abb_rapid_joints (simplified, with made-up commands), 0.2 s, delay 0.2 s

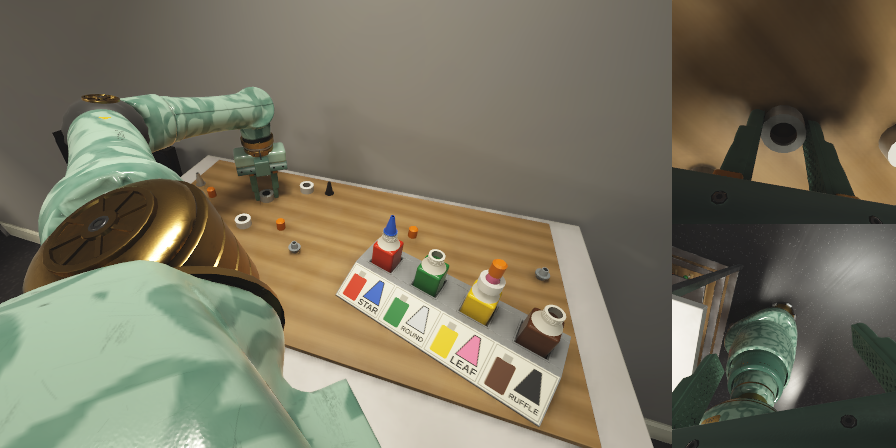R joints 144 70 -113 123 -109 122 -158, 366 -319 267, 0 1 -100, -22 -98 -1, 110. L joints 112 104 -117 73 118 -90 75, 246 719 27, -1 0 -100, 98 -19 -1, 34. Torso joints 314. Base. Head 63 42. Camera 113 75 497, 33 66 -67, 89 -45 0
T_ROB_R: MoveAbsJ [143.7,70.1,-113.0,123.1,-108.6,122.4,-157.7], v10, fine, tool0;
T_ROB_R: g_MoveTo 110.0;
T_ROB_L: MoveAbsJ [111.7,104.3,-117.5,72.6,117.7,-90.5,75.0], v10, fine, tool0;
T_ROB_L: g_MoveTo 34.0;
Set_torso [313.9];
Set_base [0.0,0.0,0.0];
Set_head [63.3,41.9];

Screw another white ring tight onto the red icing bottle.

T_ROB_L: MoveAbsJ [111.4,104.8,-116.0,73.6,117.7,-91.8,76.2], v30, fine, tool0;
T_ROB_L: g_MoveTo 26.4;
